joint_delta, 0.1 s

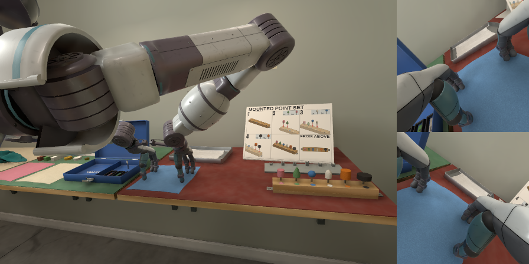R joints -42 122 32 131 30 -59 109, 579 -283 20, 0 0 -100, 98 -20 0, 72, tips 21 12 153, 30 104 155, 6 105 154. L joints 98 26 -97 115 35 -79 85, 622 -96 20, 0 0 -100, -98 21 0, 70, tips 21 -12 153, 30 -100 154, 6 -104 154. Torso joints 476. Base. Camera -324 -478 412, 97 12 -21, 11 -99 -9

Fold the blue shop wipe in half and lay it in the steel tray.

R501497499502496499500499t501499500i500499500m500499500 L500500501501501499500496t500497500i500501500m500502500 B500500500
